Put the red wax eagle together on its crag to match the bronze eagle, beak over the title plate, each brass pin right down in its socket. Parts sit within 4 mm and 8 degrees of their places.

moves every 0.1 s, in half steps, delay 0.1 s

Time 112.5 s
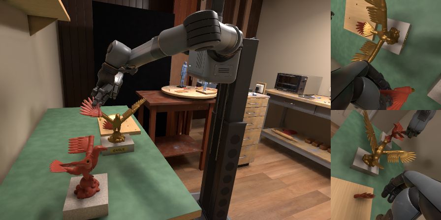C517 R431564518481598510494509401035t516521623i526573624m506572625r487540567e486483607 L436551424465564432522434428000t517462623i524446625m506449624r486457556e526483388

R512536451490478497500e477530470 L501516443492512491500
R507526465491484498500e484520478 L503516460494508495500
R507516478494490498500e491516486 L504512475
R504508488496494499500e494510491 L504506488498500499500
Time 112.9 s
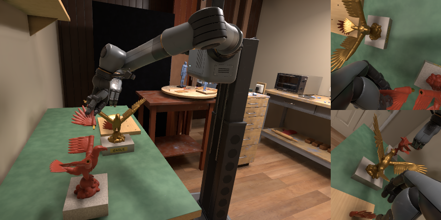C517 R434572506482598500511502401035t516521623i526573624m506572625r487540567e481489601 L436555410463561431511428431000t517462623i524446625m506449624r486457556e529482387

R502504497 L502502497
R500500500500500500500 L500500500500500500500t501483494i499511495m500510494
hold
L500500500
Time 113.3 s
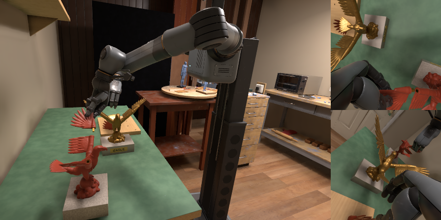C517 R434573505483598497514500401035t516521623i526573624m506572625r487540567e480491600 L437556409463561430510428431000t517462623i524446624m506449624r486457556e529482387

hold
R502500501
R502500504
hold
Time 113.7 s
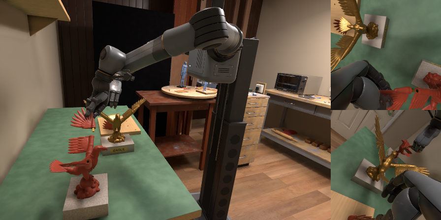C517 R434573505483598498513500401035t516521623i526573624m506572625r487540567e480490600 L437556409463561430510428431000t517462623i524446624m506449624r486457556e529482387

hold
L500500500
L500504497502504497500
L496508495502506494500
L496510492502506494500
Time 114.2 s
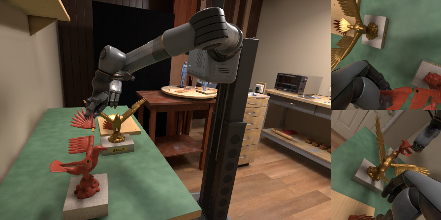C517 R434573505483598497513500401035t516521623i526573624m506572625r487540567e480490600 L437557409462562431509428431000t517462623i524446624m506449624r486457556e529482387

L498510493502506494500
hold
hold
hold
